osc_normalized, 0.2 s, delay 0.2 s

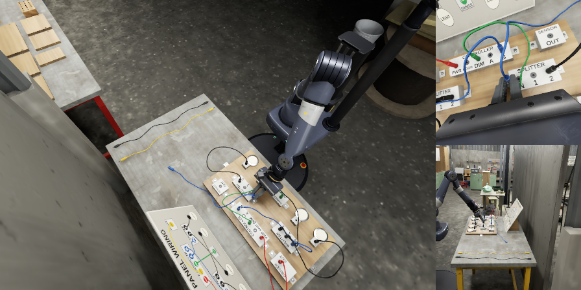R 517 203 76, 56 0 -83, 0 -100 0, 11. Base. Camera 841 326 1008, -32 -39 -87, -80 60 3

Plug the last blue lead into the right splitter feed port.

[-0.011, -0.046, 0.003, 0.000, 0.000, 0.000, 1.00, 0.000, 0.000, 0.000]
